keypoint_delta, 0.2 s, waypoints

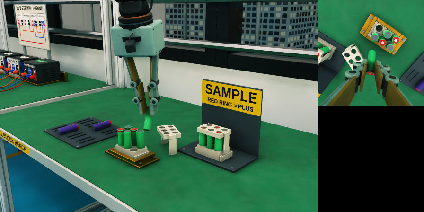R -38 295 974, 9 98 15, -93 3 36, 20. Camera 1231, -1 29 96, 100 2 0

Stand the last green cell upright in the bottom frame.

R508497454506493530515495520
